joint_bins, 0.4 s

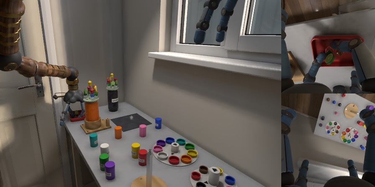R joints 19 88 -82 105 90 -98 -3, 585 64 527, 0 0 -100, 0 100 0, 195, tips 0 -110 179, 109 0 179, 0 109 179, -109 0 179. L joints -42 -44 89 70 46 -73 -91, 46 845 24, 1 2 -100, -86 51 0, 30, tips 0 26 179, 126 0 172, 0 -24 178, -128 0 171. Torso joints 587. Base. Camera 294 -323 528, 14 94 -30, 99 -14 1

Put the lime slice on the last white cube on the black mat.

128 128 128 128 128 128 128 255 128 128 128 128 128 128 128 128 128 128 128 128 127 127 129 129 129 125 130 45 128 128 128 138 128 120 128 128 128 124 128 125 128 128 128 128
